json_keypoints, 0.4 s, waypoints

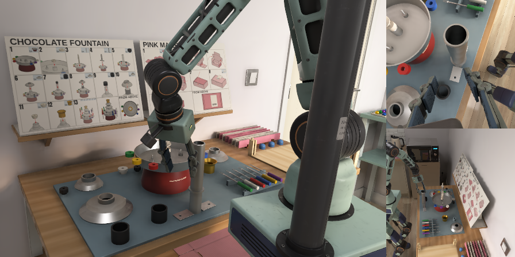R 326 179 1009, 30 -32 -90, -72 -69 0, 58. Base. Camera -390 497 1358, 86 -42 -29, -42 -90 5
{"arm": {"points": [289.6, 217.0, 1117.2, 354.2, 206.2, 1009.4, 298.2, 152.2, 1009.3]}, "base": [0.0, 0.0, 0.000]}

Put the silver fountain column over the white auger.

{"arm": {"points": [279.6, 200.2, 1111.9, 343.0, 185.4, 1003.8, 283.8, 134.9, 1004.0]}}
